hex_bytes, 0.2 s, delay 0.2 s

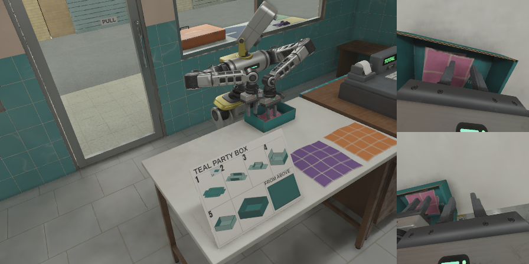R 206 750 1324, 0 100 1, -86 0 -51, 36. L 332 836 1419, 7 99 -11, -86 0 -51, 36. Base. Camera 1732, -6 54 84, 99 10 0

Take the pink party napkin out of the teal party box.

800800800800800800AD17F0807880800800800AB9800800800
